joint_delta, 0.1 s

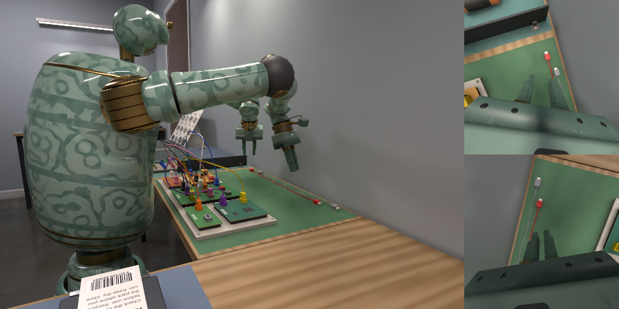R joints 117 13 -114 79 -120 102 93, 600 -127 906, 16 -31 -94, -88 -47 0, 11. L joints 120 21 -119 86 -119 96 93, 597 182 906, 18 31 -93, 86 -50 0, 30. Torso joints 235. Base. Camera 48 -824 1121, 41 89 -20, 91 -42 1

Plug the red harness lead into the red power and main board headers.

R476441437417460540554499 L468422450414454537569500 B500500500
